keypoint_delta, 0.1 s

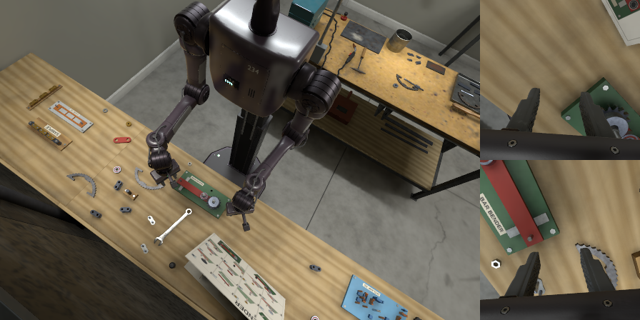R -203 1044 371, -1 100 -1, -78 -1 -63, 48. L 109 1062 234, 0 100 1, -99 0 -14, 47. Base. Camera 1967, 10 90 42, 99 -11 0

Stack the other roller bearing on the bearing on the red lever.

R444503516499499501499499501 L500500500 B500500500
